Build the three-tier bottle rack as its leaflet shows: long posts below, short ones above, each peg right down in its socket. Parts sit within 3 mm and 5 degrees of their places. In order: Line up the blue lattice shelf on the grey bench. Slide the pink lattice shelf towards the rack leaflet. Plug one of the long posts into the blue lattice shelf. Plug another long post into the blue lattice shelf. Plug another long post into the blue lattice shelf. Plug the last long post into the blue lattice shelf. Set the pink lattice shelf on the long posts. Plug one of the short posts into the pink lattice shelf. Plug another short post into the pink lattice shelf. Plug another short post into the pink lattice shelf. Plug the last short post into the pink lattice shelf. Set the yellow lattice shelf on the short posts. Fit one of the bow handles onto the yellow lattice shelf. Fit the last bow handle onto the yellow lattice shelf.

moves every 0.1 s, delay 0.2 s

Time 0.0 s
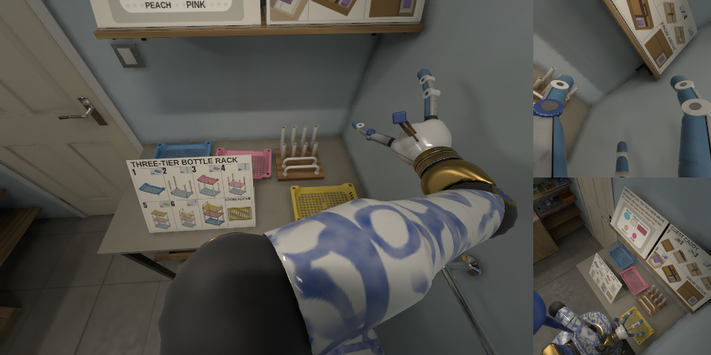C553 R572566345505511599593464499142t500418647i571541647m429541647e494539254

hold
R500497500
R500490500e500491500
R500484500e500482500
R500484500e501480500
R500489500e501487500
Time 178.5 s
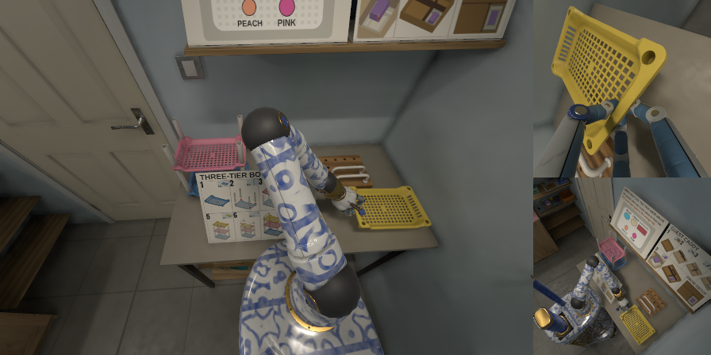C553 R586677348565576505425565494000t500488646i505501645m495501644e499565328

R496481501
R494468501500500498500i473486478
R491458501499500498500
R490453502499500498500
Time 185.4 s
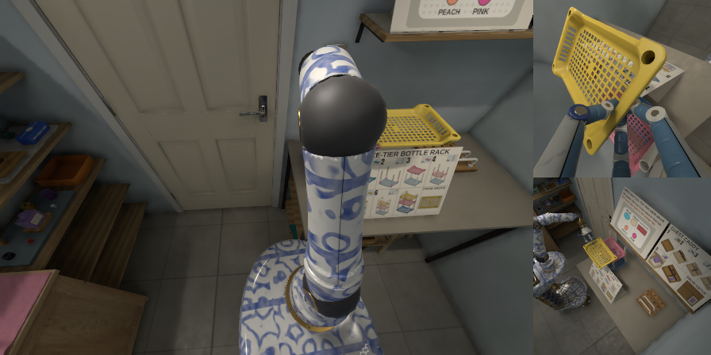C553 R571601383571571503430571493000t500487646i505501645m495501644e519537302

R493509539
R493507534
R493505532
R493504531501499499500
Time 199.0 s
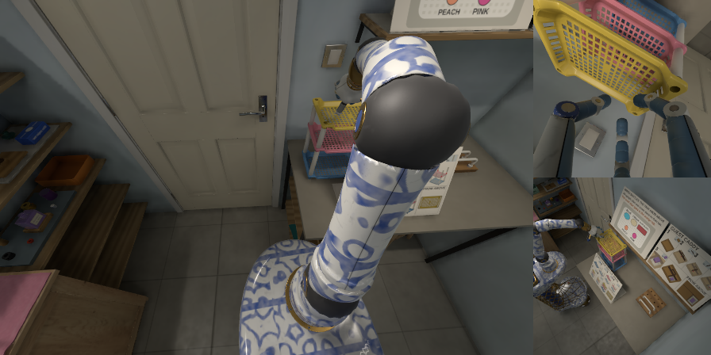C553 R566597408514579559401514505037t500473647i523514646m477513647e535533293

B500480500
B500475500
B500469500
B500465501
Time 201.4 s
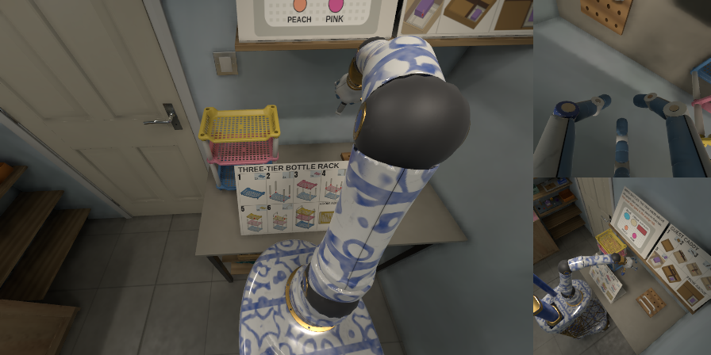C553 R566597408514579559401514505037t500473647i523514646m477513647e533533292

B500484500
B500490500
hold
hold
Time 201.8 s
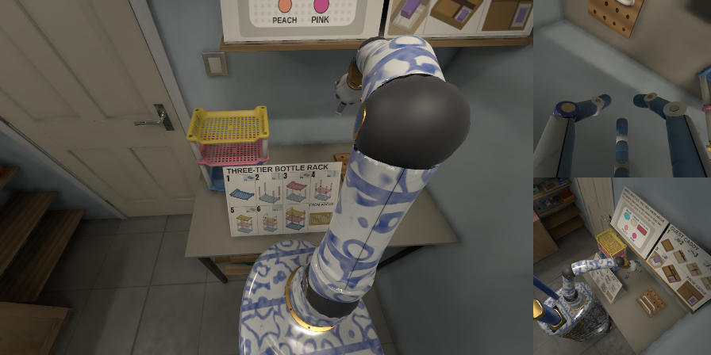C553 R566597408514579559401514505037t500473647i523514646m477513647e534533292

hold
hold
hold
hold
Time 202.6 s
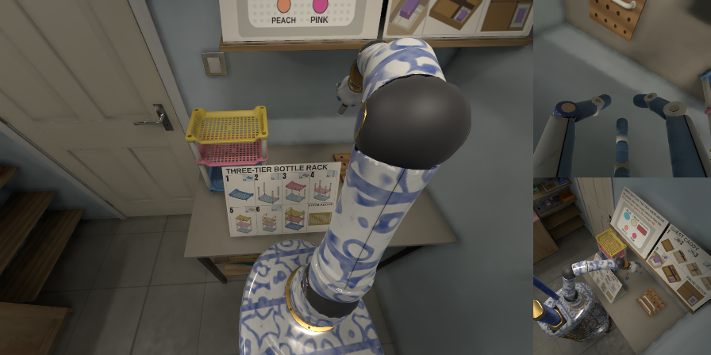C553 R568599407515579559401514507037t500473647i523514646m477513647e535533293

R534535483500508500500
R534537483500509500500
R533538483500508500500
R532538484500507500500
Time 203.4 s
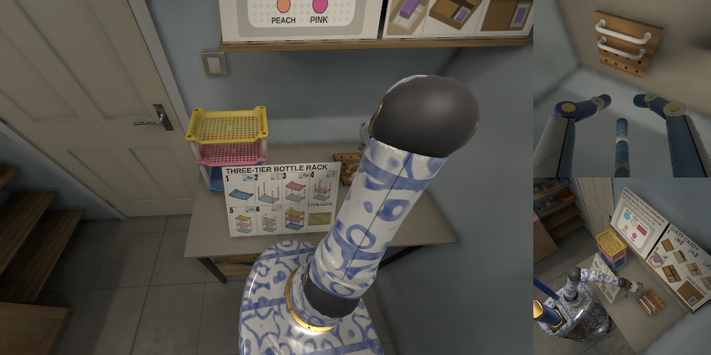C553 R596630393527579554405512529037t500473647i523514646m477513647e543536298

R530541485503502512500
R529539485504501515500
R527536488505500517500
R524533491505499518500
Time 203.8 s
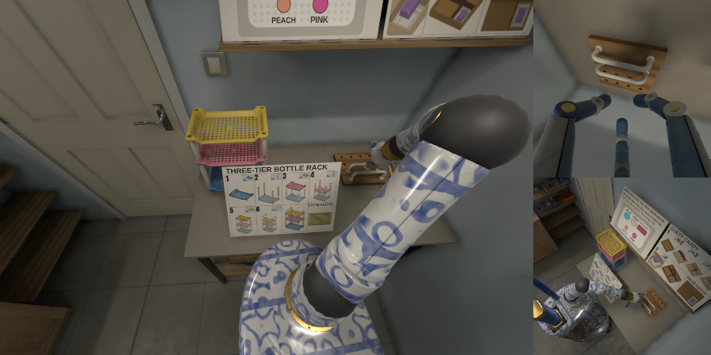C553 R610649385519581555406498535037t500473647i523513646m477513647e563542299

R520534497505499516500
R516536503505499513500
R508530509503499507500
R502522512
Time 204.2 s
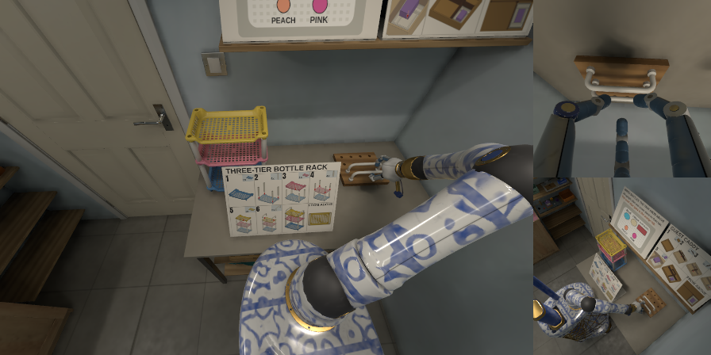C553 R619665383500580560410474534037t500473647i523513646m477513647e588556293

R498512509
hold
hold
hold
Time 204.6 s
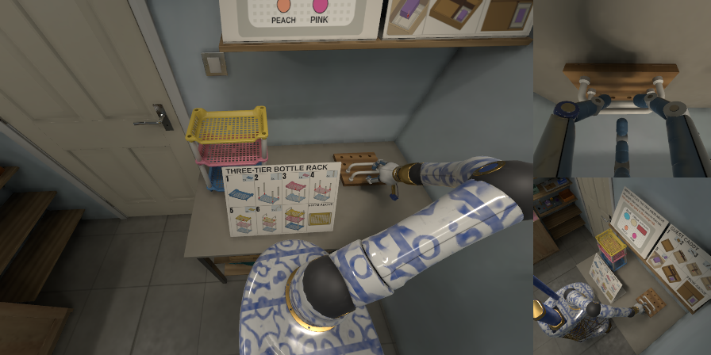C553 R620674386496579561411470533037t500473647i523513646m477513647e596567294

hold
R500506506500501501500
R499513512500502501500
R499517515
R499518514500501500500t500503500i498499500m503499500
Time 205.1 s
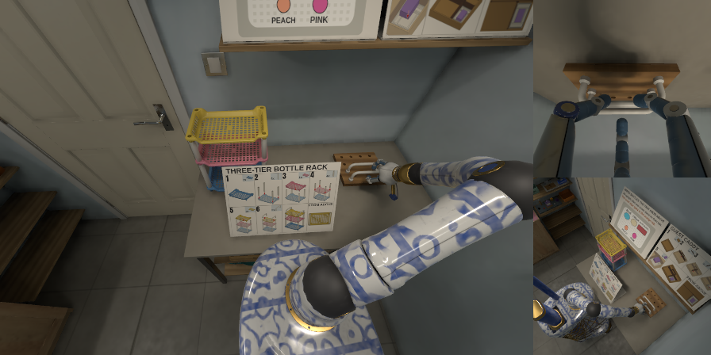C553 R620674387496579561411469534037t500473647i523513646m477513647e597568296

R499516513t500505500i496498500m505497500
R500514511t500505500
R499508507t500505500i496498500m505497500
R500502502t500505500i496498500m505497500
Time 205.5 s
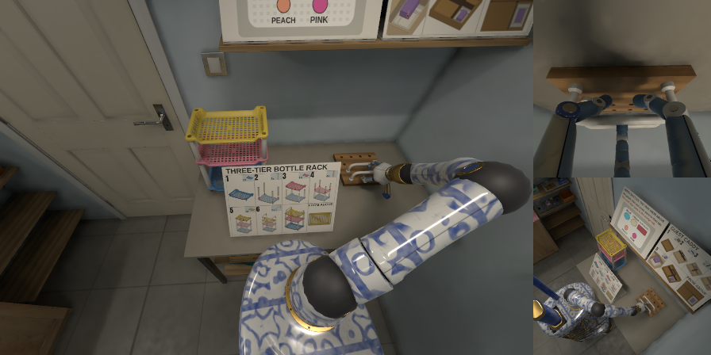C553 R620682393496579561412469535033t500476647i522513646m479512647e599574301

Rt500505500i496498500m505497500
Rt500505500i496498500m505497500
Rt500505500i496497500m505497500
Rt500505500i496497500m505497500
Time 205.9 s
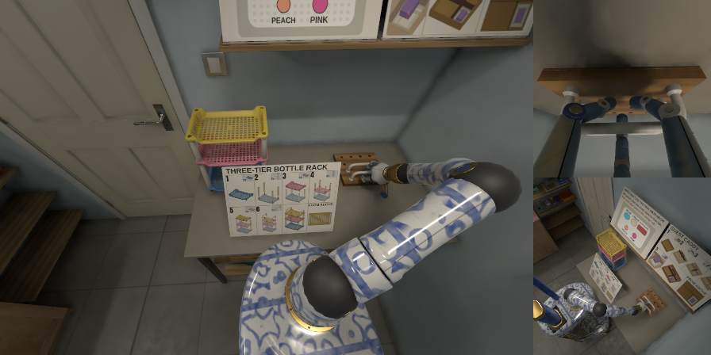C553 R620684395497579561412469535021t500482647i517510646m485509647e599577303

Rt500505500i496497500m505497500
Rt500505500i496498500m505497500
Rt500505500i496498500m505497499
Rt500505500i496498500m505497499
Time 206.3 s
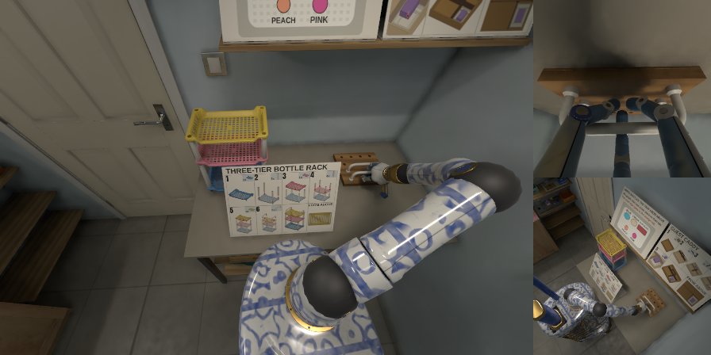C553 R619684395497579561412469535008t500489647i513507647m490505647e599577303

R500499500t500504500i495497500
R500494500i495497500
R500488500m502498499
R500484500t500507497i494497497m507495496
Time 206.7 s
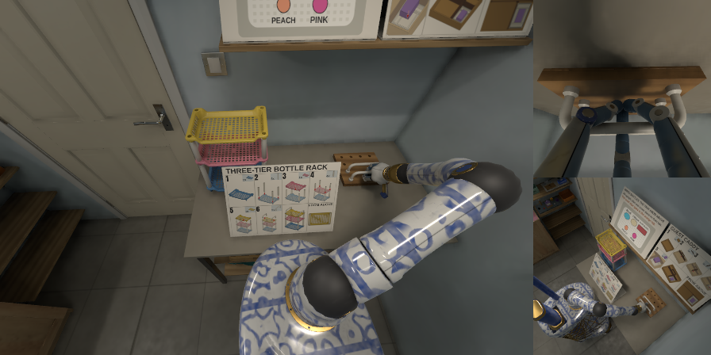C553 R620684395497579561412469535000t500493648i509505647m494504648e599577303

R500483500t500506497i495497496
R500484500t500510495i491495494m512493493
R499487500t500507496i494496496m508494495
R500492500t500506497m508495496
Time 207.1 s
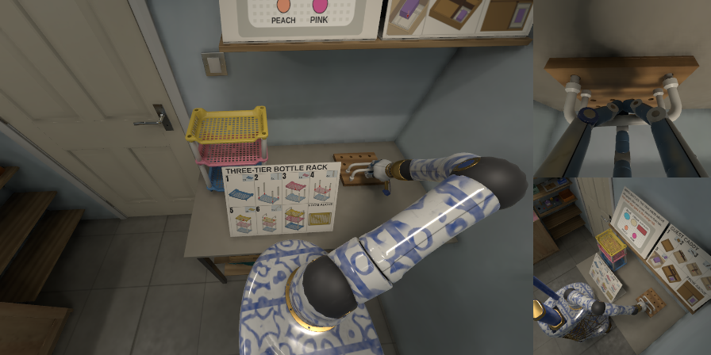C553 R620678395497579562412469535000t500494648i507504647m494504648e597572302

R500497500
hold
hold
R497489500
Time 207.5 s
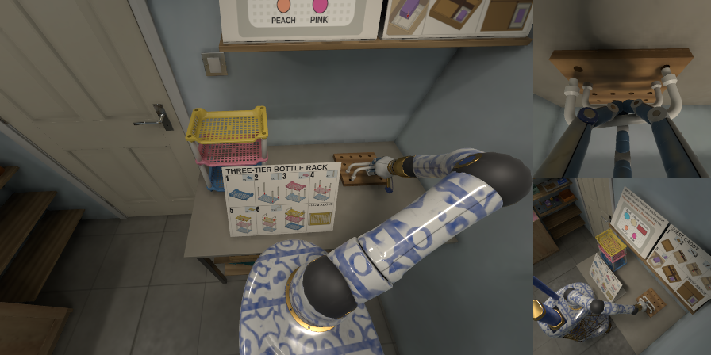C553 R620674395497579561412469535000t500494647i507504647m494504648e595569302

R493477500
R489464500
R487456500
R483453500500498501500t500507497i493496496m508494495e471469495
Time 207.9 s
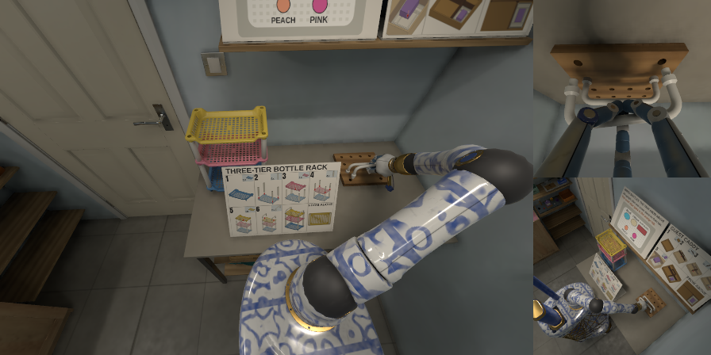C553 R618669395497579562412469535000t500494648i507504647m494504648e592566301

R478453500501497501500t500508496i492495495m510493494
R472456499502495501500i491495495
R468460499503492502500t500509495i491494494m511493493
R463463499504490503500t500510495i490494494m512492492
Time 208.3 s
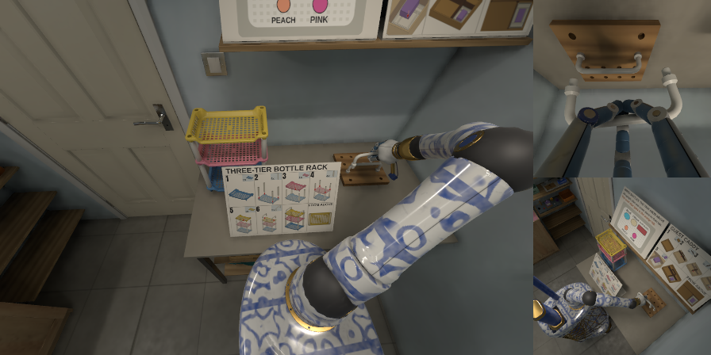C553 R611649395495578562411468533000t500494648i507504647m494504648e581552298

R460467499504489503500t500510494i489493493m513491491
R460468498505489503500t500511494i488493493
R460469498505489503500m514491491
R459469499505488503500
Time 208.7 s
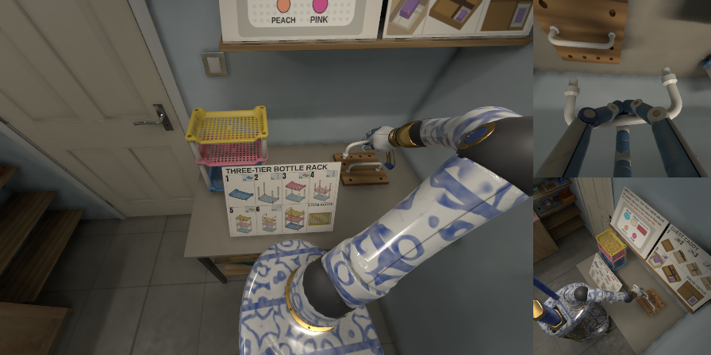C553 R594632395485574565409464520000t500494647i507504647m495504648e572543291

R457470500505487503500
R457471500505488504500
R456472500505488505500
R456474500505487505500
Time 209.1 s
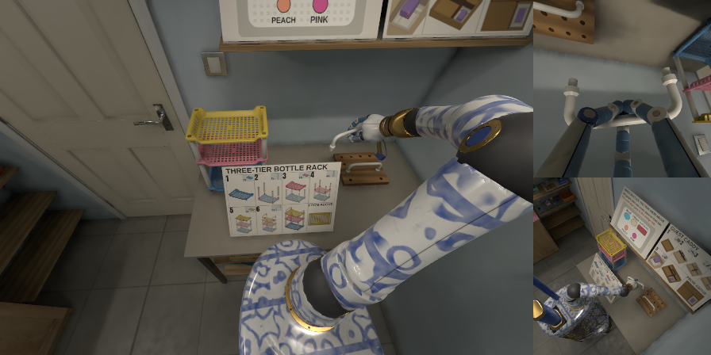C553 R576619395471569567408460501000t500494647i507504647m495504648e565538286

R455476501505487505500
R454478501505487505500
R453479501504486505500
R452481502504486506500
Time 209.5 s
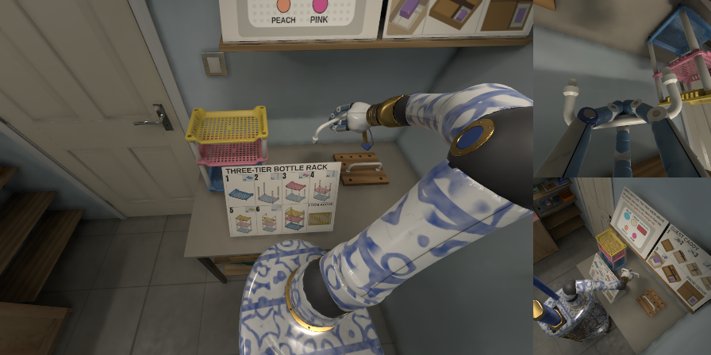C553 R556607395455562565412455482000t500494647i507504647m495504648e558535283

R452483502504486507500
R452483502504486506500
R451483502504486506500
R451484503504486507500
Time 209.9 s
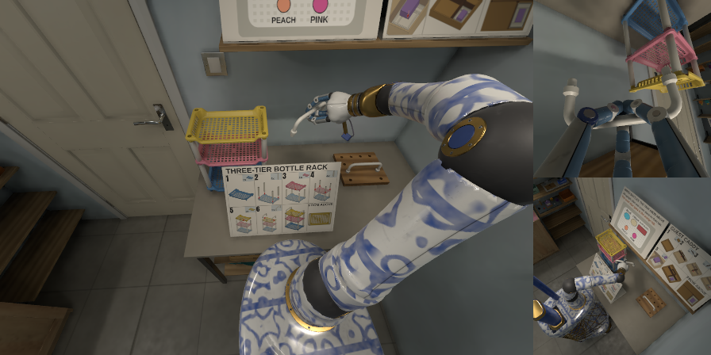C553 R534598395438554557422450462000t500494647i507504647m495504648e557535284

R452484503504486507500
R452486503504486507500
R451488503504486507500
R450491504504486507500
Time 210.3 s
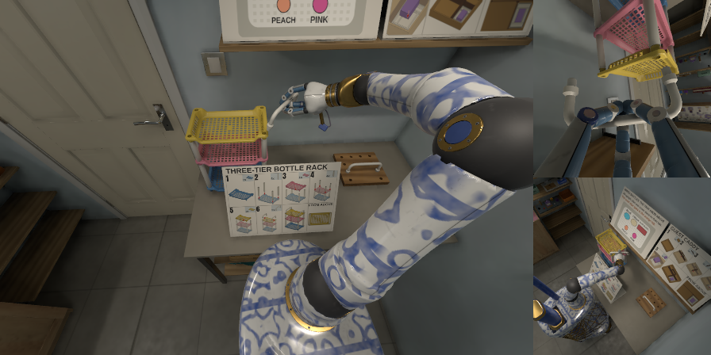C553 R512591396423544545437446444000t500494647i507504647m495504648e559537290

R449493504503486507500
R449496505502487507500m513491491
R450500506502487507500
R450503507502487507500
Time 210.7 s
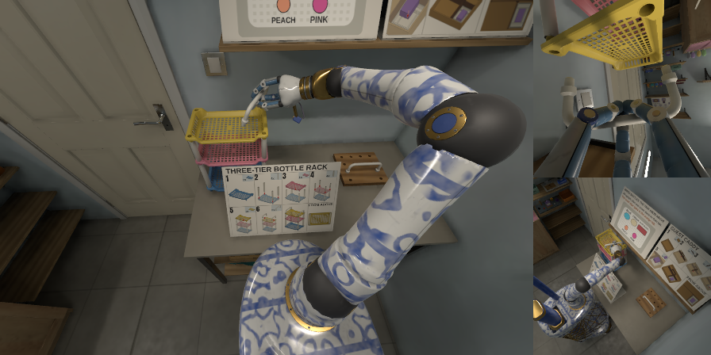C553 R489586397411534529456444430000t500494647i507504647m495504648e562543302

R450506508501487507500
R449507507501487508500
R450508507500487508500
R453509508500487507500
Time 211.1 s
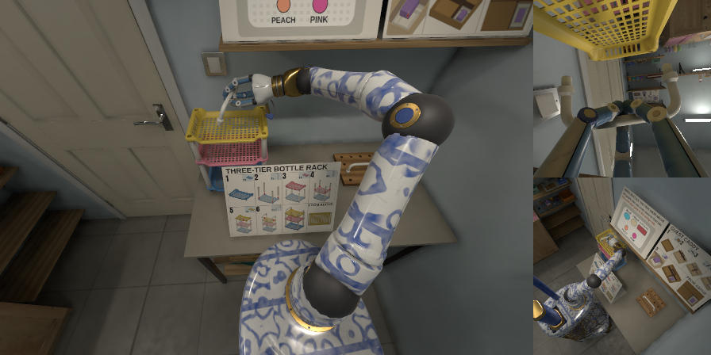C553 R466587399404524510477442422000t500494647i507504647m495504648e560554321

R456509508501489505500
R467507504501494500500
R479505501501498494500
R487503499501500491500
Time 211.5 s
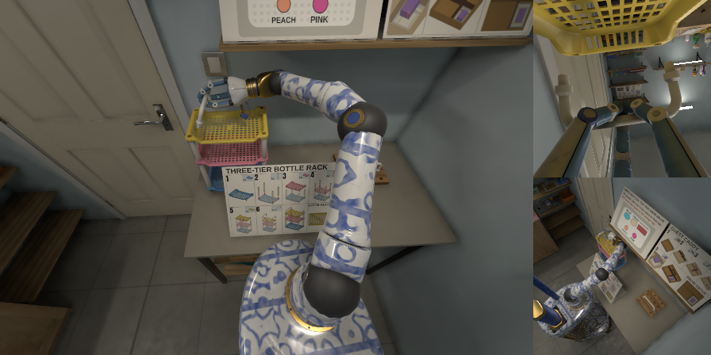C553 R444591402402515490499441419000t500494647i507504647m495504648e548569338

R488503499501501490500t500509495i490494494m512492493
R489504499501501490500t500507497i493496496m508494495
R490504499501500491500t500506498i494497497m507495496
R490503500500500492500t500506497
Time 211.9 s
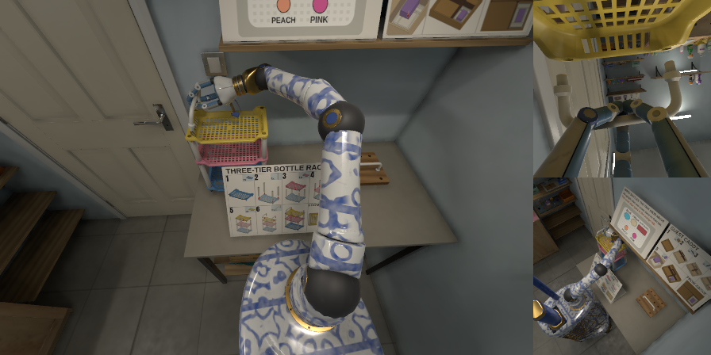C553 R437593402404526488494442418000t500494647i507504647m495504648e539569339

R491502500500501493500t500506497i495497497m507495496
R495501499501501495500t500505497m506495496
Rm507495496
R500500500500500499500t500506497
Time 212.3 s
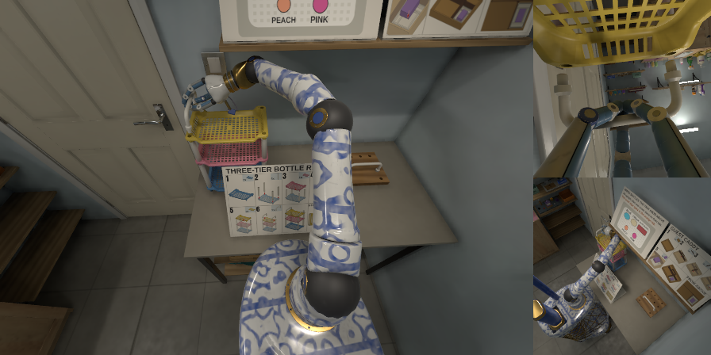C553 R432595402408538489487444418000t500494648i507504647m494505648e532567338

Ri494496497
R500500500m508494495
hold
hold
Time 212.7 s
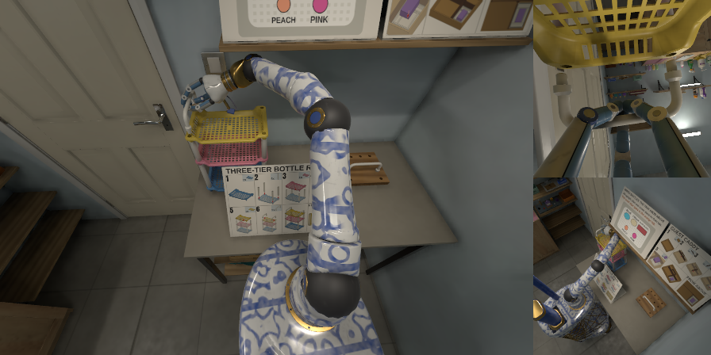C553 R432595401409540489486445418000t500494648i507504647m494505648e531567338

hold
R498501498
R497502497499499500500
R498503497
R499503499
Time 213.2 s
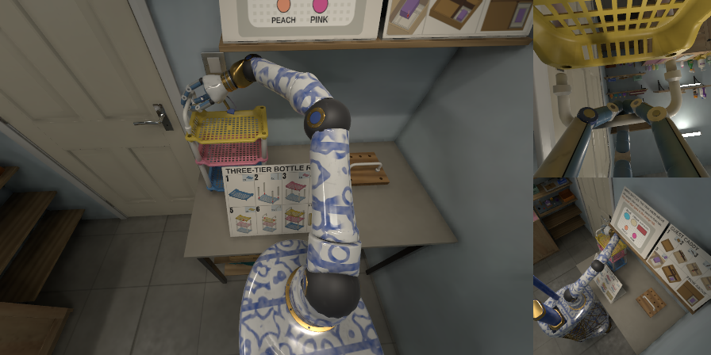C553 R432596401409540489486445418000t500494648i507504647m494504648e531566338

R500503500
R500504500
R500505500500500499500
R499505500500500498500
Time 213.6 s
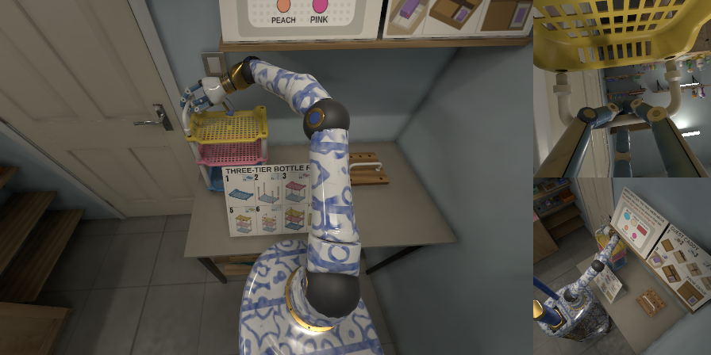C553 R431597401409540488487444418000t500494648i507504647m494504648e531567338

R498506500500500498500
R498506499500500497500
R499506499501500497500
R499506500501500497500
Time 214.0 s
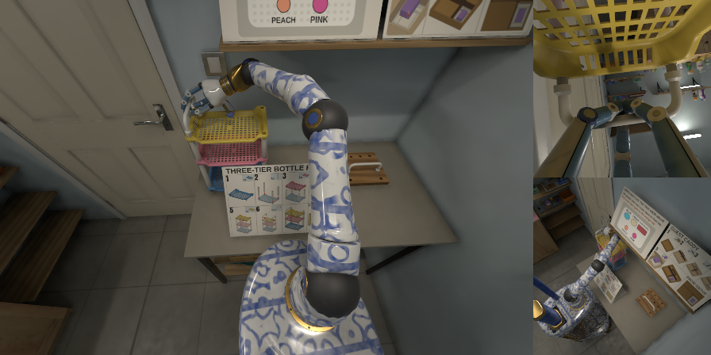C553 R431600401410542488485444418000t500494648i507504647m494504648e530568339

R499504500
hold
Rt500507497i493496496
Rt500508496i492496495m509494494
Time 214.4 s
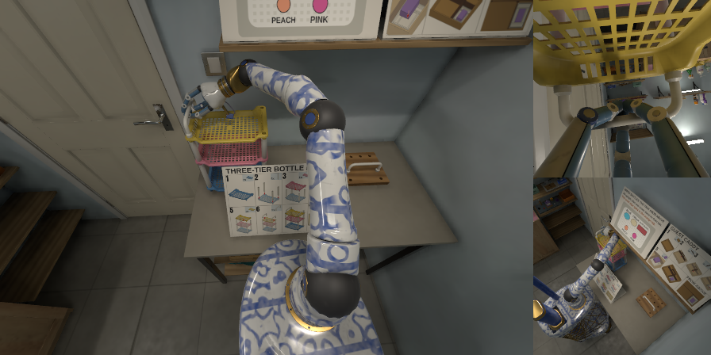C553 R430602400412545488483445418000t500494648i507504647m494504648e529568339

Ri491495495m510493494
Rt500509495i491495494m511493493
Rt500510494i489494493m512492492
Rm513491492
R500500500t500504497i495497496m506495495
Rt500490499i506503499m493502498
Rt500486499i515509500m484508499
Rt500482500i516509501m483509500
R500500500t500487501
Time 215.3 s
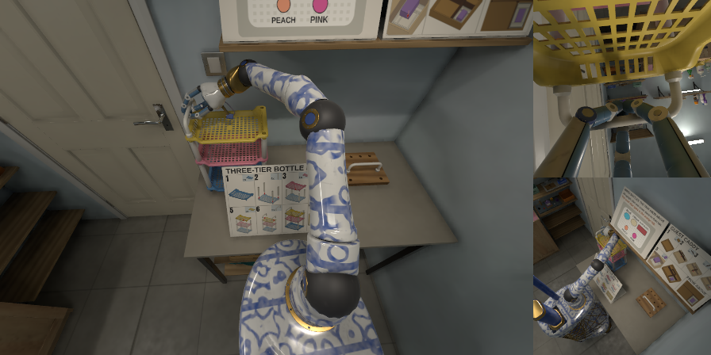C553 R430602400412545488483445418001t500492646i508504646m494504647e529568339

hold
Ri502501500
hold
hold
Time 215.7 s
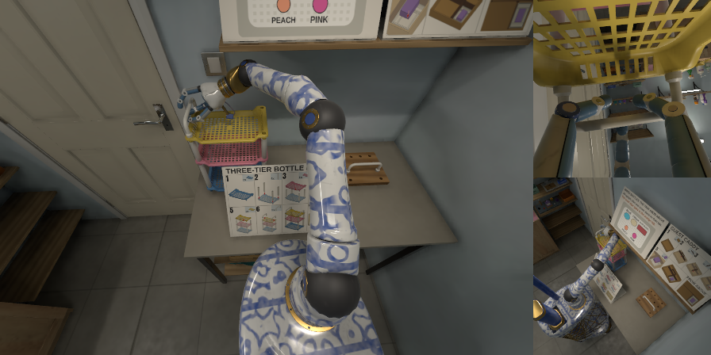C553 R430603400412545488483445418036t500474647i523513647m478513647e529568339

hold
R500501500
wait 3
R501500500
hold
R500500500
